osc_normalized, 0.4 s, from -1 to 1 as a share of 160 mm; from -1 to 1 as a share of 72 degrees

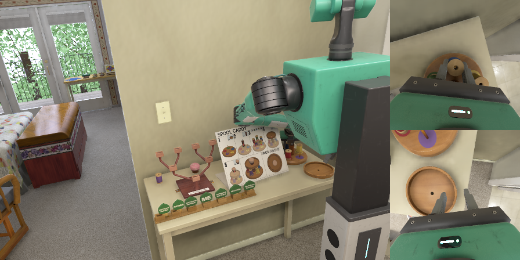R 391 -269 53, 32 13 -94, 39 -92 1, 44. L 621 -155 54, 41 -16 -90, -37 -93 0, 33. Base. Camera -795 676 849, 91 -17 -38, -21 -97 -9

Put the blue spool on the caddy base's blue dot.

[0.000, 0.000, 0.000, 0.000, 0.000, 0.000, 0.20, -0.005, 0.000, -0.003, 0.000, 0.000, 0.000, 0.14, 0.000, 0.000, 0.000]
